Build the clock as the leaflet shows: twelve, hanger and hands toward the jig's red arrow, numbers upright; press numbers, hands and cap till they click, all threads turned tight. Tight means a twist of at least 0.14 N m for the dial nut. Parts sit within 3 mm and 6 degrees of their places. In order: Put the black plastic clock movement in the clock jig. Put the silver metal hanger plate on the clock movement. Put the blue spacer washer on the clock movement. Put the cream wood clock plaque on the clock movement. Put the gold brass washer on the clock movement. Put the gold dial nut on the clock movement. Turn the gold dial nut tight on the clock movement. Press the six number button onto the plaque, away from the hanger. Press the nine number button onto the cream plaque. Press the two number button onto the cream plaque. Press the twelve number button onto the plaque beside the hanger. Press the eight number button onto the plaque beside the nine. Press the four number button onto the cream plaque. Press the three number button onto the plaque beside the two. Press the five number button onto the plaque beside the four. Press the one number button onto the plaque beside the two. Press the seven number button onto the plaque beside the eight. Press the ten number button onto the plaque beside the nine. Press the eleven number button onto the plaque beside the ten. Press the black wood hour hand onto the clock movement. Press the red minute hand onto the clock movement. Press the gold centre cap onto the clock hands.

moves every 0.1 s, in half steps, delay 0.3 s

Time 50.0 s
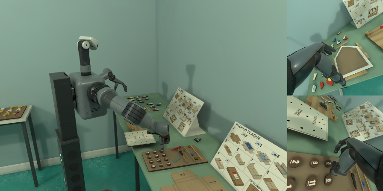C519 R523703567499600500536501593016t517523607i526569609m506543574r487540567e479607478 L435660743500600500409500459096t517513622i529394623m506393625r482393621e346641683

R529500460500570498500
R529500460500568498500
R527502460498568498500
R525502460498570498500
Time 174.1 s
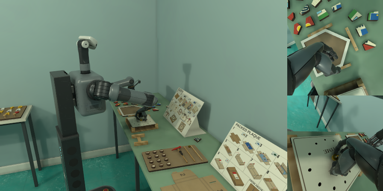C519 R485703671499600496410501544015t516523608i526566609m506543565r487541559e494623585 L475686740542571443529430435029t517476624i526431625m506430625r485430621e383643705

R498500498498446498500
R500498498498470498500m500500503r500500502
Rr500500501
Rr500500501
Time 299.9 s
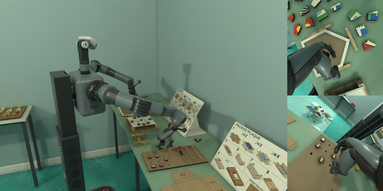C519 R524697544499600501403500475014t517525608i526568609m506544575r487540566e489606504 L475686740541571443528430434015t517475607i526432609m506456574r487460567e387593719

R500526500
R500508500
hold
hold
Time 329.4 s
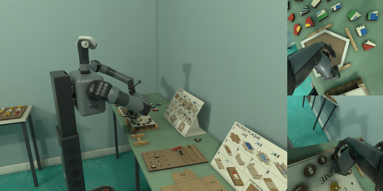C519 R466700676497600501421497561010t517528608i526564608m506545564r486542557e492635576 L475686740541571443528430434015t517475607i526432609m506456574r487460567e387593719

R500510500t501509497
R498508502i499491496
R497506505
R497506505
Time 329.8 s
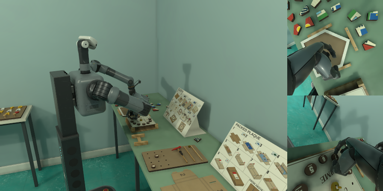C519 R466702675497600502419497559010t517528607i526564609m506545564r486542557e491636576 L475686740541571443528430434015t517475607i526432609m506456574r487460567e387593719

R500506500
R501508496
R502512498
R500514498
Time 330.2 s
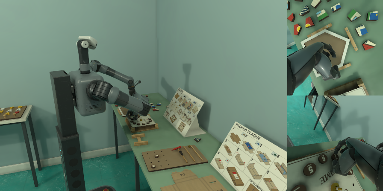C519 R466702676497600502419497559010t516528607i526564608m506545564r486542557e491636577 L475686740541571443528430434015t517475607i526432609m506456574r487460567e387593719

R500514498
R500510500
hold
hold
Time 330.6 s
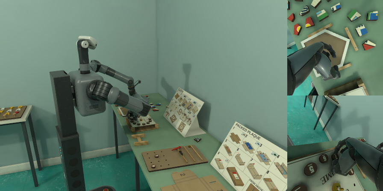C519 R466703676497600502419497559009t516529606i526564608m506545564r486542557e491637577 L475686740541571443528430434015t517475607i526432609m506456574r487460567e387593719

hold
R500506500t501504499i499495498
R500504500t499500500i500499500
R502502500t500499500i500501500
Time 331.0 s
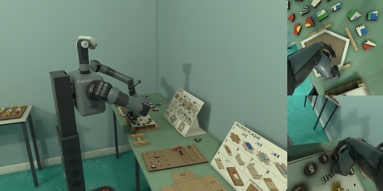C519 R466704676498600502419497559009t516529606i526564608m506545564r486542557e491636577 L475686740541571443528430434015t517475607i526432609m506456574r487460567e387593719

R502500500t500498500i500501500
R502494500t500497501i500502500
R500488498
R498478500500500498500t500498500
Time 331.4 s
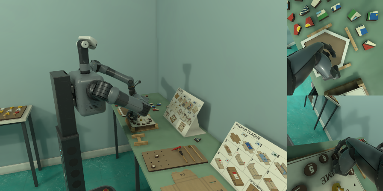C519 R466703676498600501419497559011t516528606i526566609m506545564r486542557e491637577 L475686740541571443528430434015t517475607i526432609m506456574r487460567e387593719

R498476500497500494500i500501500m500500502r500499502
R498484500t501499500i500501500m500499505r500499505
Ri500501500m500498507r500499505
Rm500499507r500499506
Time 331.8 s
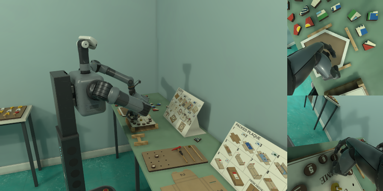C519 R466700676499600501419498559014t516525607i526567609m506545564r486542557e492635577 L475686740541571443528430434015t517475607i526432609m506456574r487460567e387593719

Rm500500506r500499505
Rm500501504r500499505
R498510500t501502500i500498499m500500502r500500502
R498518500t500500501i500500501m500500501r500500501
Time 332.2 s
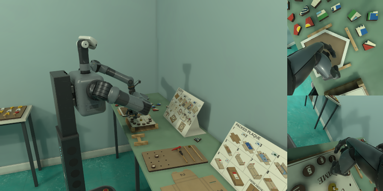C519 R466699676500600500419500559015t517524607i526568609m506543571r487541563e492634577 L475686740541571443528430434015t517475607i526432609m506456574r487460567e387593719

R498518500t501502500i500498500
R500514500t500500501i500500501
hold
Ri500501500
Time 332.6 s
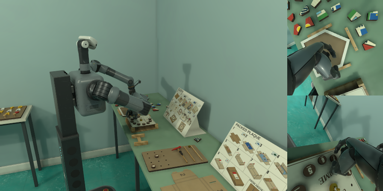C519 R466702676500600500419500559014t517525607i526567609m506544574r487540566e491636577 L475686740541571443528430434015t517475607i526432609m506456574r487460567e387593719

hold
R500500500
Rt500503499i500497500
Rt500505499i500495500
hold
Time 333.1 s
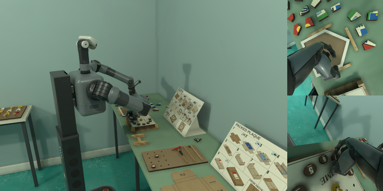C519 R466703676500600500419500559014t517525608i526568609m506544575r487540566e491636577 L475686740541571443528430434015t517475607i526432609m506456574r487460567e387593719

Rt500499500i500499500
Rt501501499i500498498
Rt501504498i500496497m500500497r500500497
Rt501506498i500495498
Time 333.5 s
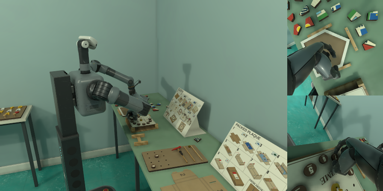C519 R466703676500600500419500559010t517527608i526565609m506544575r487540566e491636577 L475686740541571443528430434015t517475607i526432609m506456574r487460567e387593719

Rm500500497r500500497
Rt501506498i500495498m500500497r500500497
Ri500494498m500500497r500500497
R500500500500498500500m500500497r500500497
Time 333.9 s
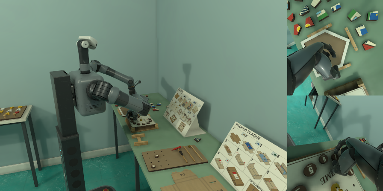C519 R466703676500600500419500559010t517527607i526564608m506544572r487540564e491636577 L475686740541571443528430434015t517475607i526432609m506456574r487460567e387593719

R498500500500490500500m500500497r500500497
R498498500500486500500
R498498500500490500500m500500497r500501498e501492510
hold
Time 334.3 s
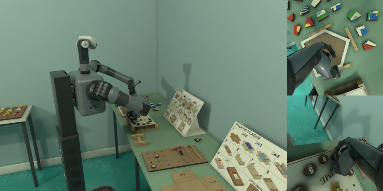C519 R466703676500600500418500558010t517528607i526564609m506544568r487540560e490636578 L475686740541571443528430434015t517475607i526432609m506456574r487460567e387593719

hold
Rm500501498r500501499
hold
R500500500
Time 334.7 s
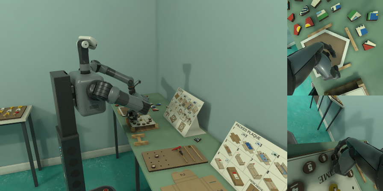C519 R466703676500600500415500552010t517528607i525564609m506544565r487541558e491635579 L475686740541571443528430434015t517475607i526432609m506456574r487460567e387593719

R500500500500502500500t501508497i499492496r500501499
R500500500500508500500t501509497
R500502500500510500500i499491496
R500506500
R500508500
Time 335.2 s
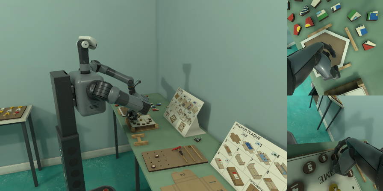C519 R466703676500600500416500555010t517528607i525564609m506545564r486543557e491635579 L475686740541571443528430434015t517475607i526432609m506456574r487460567e387593719

R500508500
R500508500
hold
hold
R500506500t501505499i499495498
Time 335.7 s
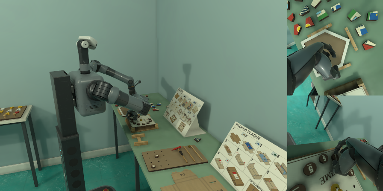C519 R466703676500600501418499557010t516528607i525563608m506545564r486543556e491635578 L475686740541571443528430434015t517475607i526432609m506456574r487460567e387593719

R500504498t500500501i500499500
R500502500t500499500i500501500
R500502500t500498500i500502500
R500496500t500497500i500502500
R500488500t500497500i500502500
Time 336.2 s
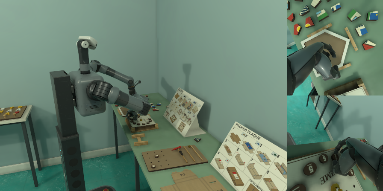C519 R466703676500600500418500557011t516527607i526564609m506545564r486543556e491635578 L475686740541571443528430434015t517475607i526432609m506456574r487460567e387593719

R500478500
R500476498i500502500m500499502r500499502
R500484498t501500500m500500506r500499505
Rm500500506r500499505
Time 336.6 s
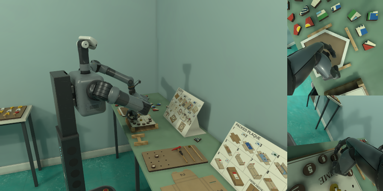C519 R466701676500600500418500557015t516524607i526567609m506545564r486543556e492635578 L475686740541571443528430434015t517475607i526432609m506456574r487460567e387593719

Rm500500506r500499505
Rm500500505r500499505
R504498499m500499505r500499505
R517500494
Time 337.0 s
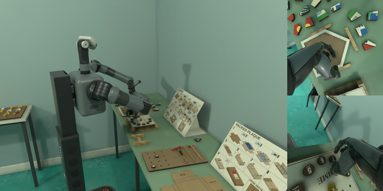C519 R466699676500600500418500557016t517524607i526568609m506544570r487541562e492634577 L475686740541571443528430434015t517475607i526432609m506456574r487460567e387593719

R531502490
R525506490
R510506497
R500508500
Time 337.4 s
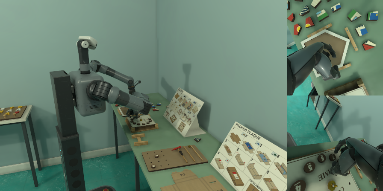C519 R469699675500600500418500557015t517524607i526568609m506543575r487540567e493634576 L475686740541571443528430434015t517475607i526432609m506456574r487460567e387593719

R498510500
R500510502500494500500
R500506502500486500500
R500508500500488500500i500501501
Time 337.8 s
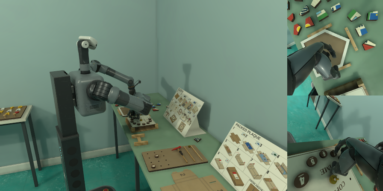C519 R470701674500600500418500557015t517524607i526568609m506543575r487540567e492634576 L475686740541571443528430434015t517475607i526432609m506456574r487460567e387593719

R500512500500494500500
Ri500502502
R502508498500498498500
Ri500503503
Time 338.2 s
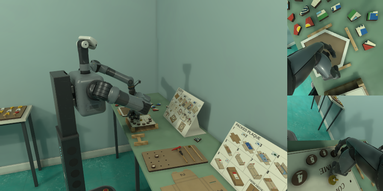C519 R470702675499600501414499550015t517524607i526567607m506543575r487540567e491634579 L475686740541571443528430434015t517475607i526432609m506456574r487460567e387593719

hold
R502506498
R502496498t501502500i500500501m500500499r500500499
R502484498t501505499i500497500m500500497r500500497
R500470500t500500501i500500501m500501500r500500501
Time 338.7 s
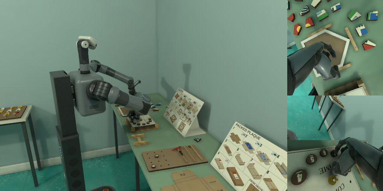C519 R470701675499600501413499550015t517524607i526567607m506543575r487540567e491634579 L475686740541571443528430434015t517475607i526432609m506456574r487460567e387593719

R501462496t500499501i500501501m500500501r500500501e515480494
R505464477500502500500e523480475
R512468452500504500500m500500501
R520480414500508500500
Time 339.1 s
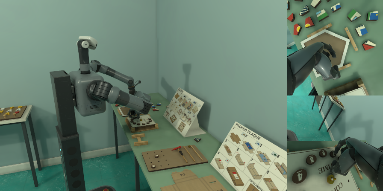C519 R470697675500600501413500550012t518526607i526567609m506544574r487540566e493632578 L475687740541571443528430434015t517475607i526432609m506456574r487460567e387593719

R526494383500510500500
R529500371498510502500
R531502371498510502500
R531502371498510500500e498472371
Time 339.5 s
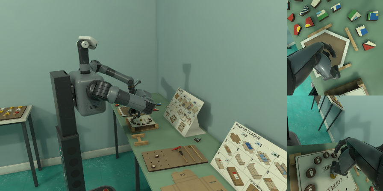C519 R474692661500600501416500554014t517525608i526568609m506544575r487540567e499630559 L475687740541571443528430434015t517475607i526432609m506456574r487460567e387593719

R528502369498510500500e488460372
R529502371498510500500
R531502371498510500500
R531502371498512500500
